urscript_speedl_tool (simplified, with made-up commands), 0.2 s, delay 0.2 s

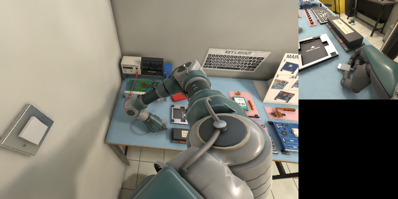R 78 722 330, 47 83 30, 59 -4 -80, 7, tips 19 30 106, 18 61 108, 7 44 72, -10 40 64, -21 39 58. Base. Head -42 55. Camera 719, 0 82 57, 100 0 0

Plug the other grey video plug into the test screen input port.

speedl(in_tool([0.030, 0.004, -0.044, 0.00, 0.00, 0.00]), a=5)
rq_move(255)
set_thumb([0.000, 0.000, 0.000])
set_index([0.000, 0.000, 0.000])
set_middle([0.000, 0.000, -0.005])
set_ring([0.000, 0.000, -0.005])
set_little([-0.002, 0.000, -0.007])
set_base([0.000, 0.000, 0.00])
set_head([0.00, 0.00])
